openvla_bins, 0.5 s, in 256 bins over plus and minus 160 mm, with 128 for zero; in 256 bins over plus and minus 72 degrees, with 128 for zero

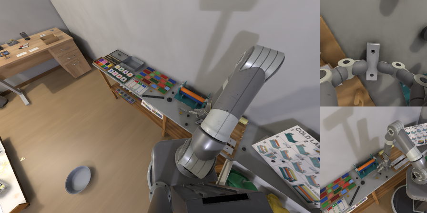R 360 130 967, -2 51 86, -45 -77 45, 14, tips 0 -22 158, 30 118 162, 0 16 160, -30 115 165. Base. Camera 897, 0 -54 -84

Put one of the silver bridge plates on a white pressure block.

136 92 105 127 125 123 0 128 131 127 128 118 134 128 125 126 128 123 132 128 128 128
